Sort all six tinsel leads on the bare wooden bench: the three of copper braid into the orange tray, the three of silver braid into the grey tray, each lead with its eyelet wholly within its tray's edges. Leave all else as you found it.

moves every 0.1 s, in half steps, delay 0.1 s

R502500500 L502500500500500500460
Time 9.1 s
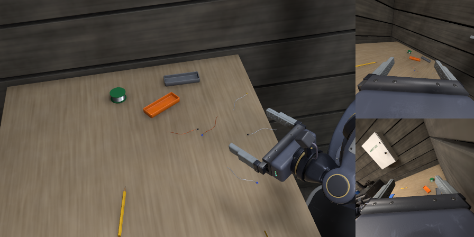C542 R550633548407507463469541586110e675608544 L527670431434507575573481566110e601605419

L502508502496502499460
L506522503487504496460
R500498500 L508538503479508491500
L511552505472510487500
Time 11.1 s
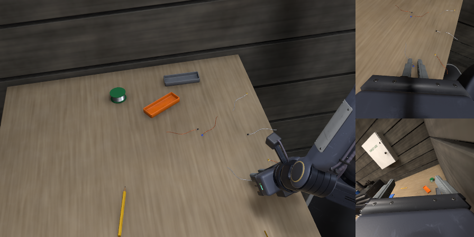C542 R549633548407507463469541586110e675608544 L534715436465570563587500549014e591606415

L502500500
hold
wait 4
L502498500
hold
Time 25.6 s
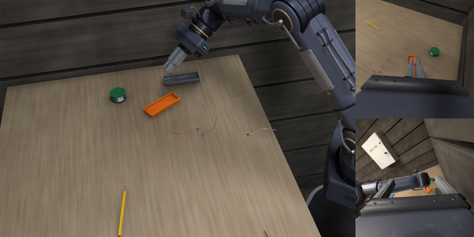C542 R549633548407507464469541586110e675608544 L479691514432560459449501586003e556626476

L497514504
hold
hold
hold
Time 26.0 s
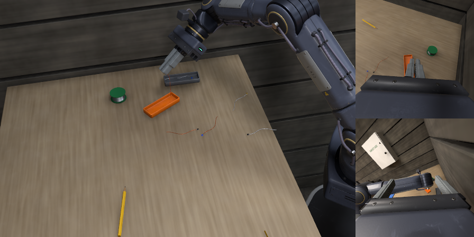C542 R549633548407507463469541586110e675608544 L477694516431560459449500586003e555629478

hold
hold
hold
hold
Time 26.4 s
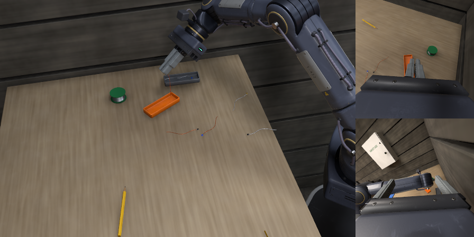C542 R549633548407507463469541586110e675608544 L477694516431560459449500586003e555629478

hold
L497518492
L490538485
L476544467
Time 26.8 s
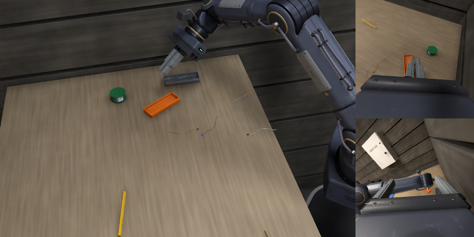C542 R550633548407507463469541586110e675608544 L477695516431560459449500586003e555629478

L464538452
L458534441
L458534443
L470542455
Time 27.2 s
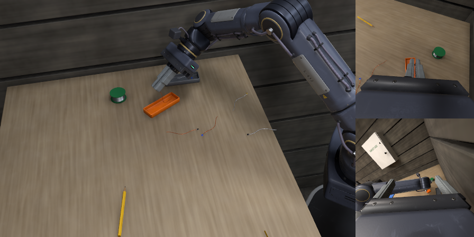C542 R549633548407507463469541586110e675608544 L470704507431560459449500586003e550631476

L487550474
L501544492
L508532503
L508516503
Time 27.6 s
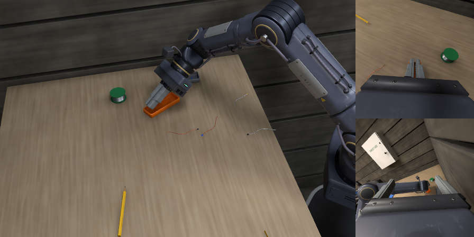C542 R549633548407507463469541586110e675608544 L466714501431560459449500586003e547634475

hold
hold
hold
L502498500500500502510
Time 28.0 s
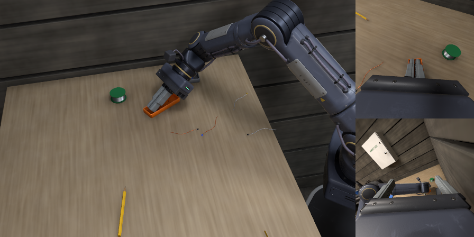C542 R549633548407507463469541586110e675608544 L467716502431560459449500586003e547634476

L502498500500500502505
L504486498
L505464495
L524450483500500498500
